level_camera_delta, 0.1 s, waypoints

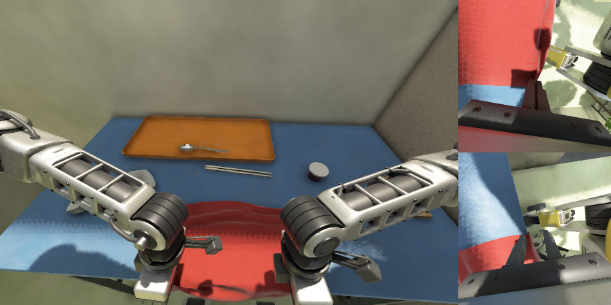R 133 434 43, 12 96 -25, -5 -24 -97, 34. L -129 443 57, -15 96 -23, -6 -24 -97, 2. Base. Camera 466, 0 71 70, 100 0 0

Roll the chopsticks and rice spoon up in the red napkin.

R499474517502500501500 L500500500500500500498 B500500500
